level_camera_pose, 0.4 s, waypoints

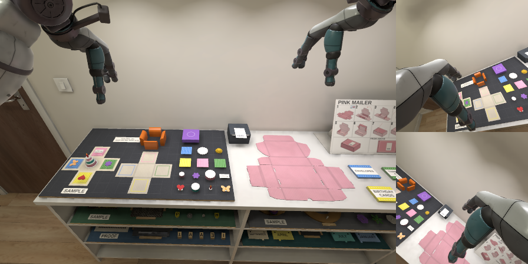R 342 184 538, 1 100 1, -17 0 99, 119, tips 21 -14 152, 30 130 154, 6 130 155. L -265 218 498, 1 100 1, 17 0 -99, 119, tips 22 14 152, 30 -130 154, 6 -130 154. Base. Head -10 38. Camera 722, 0 61 79, 100 0 0
R585546385501600501483500599119t500500500i500500500m500500500 L434554374501600501517500401119t500500500i500500500m500500500 B500500500 E500500

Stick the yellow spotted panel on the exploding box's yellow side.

R587547386500600500483500599119 L435555376500600500517500401119 B568456385
